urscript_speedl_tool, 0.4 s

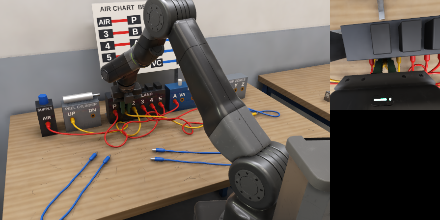R -153 579 1059, -10 96 26, 92 -1 39, 13. Base. Camera 642, 1 48 88, 100 -2 0

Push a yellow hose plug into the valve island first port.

speedl(in_tool([0.000, 0.000, 0.000, 0.01, -0.01, -0.01]), a=5)
rq_move(191)
set_base([0.000, 0.000, 0.000])
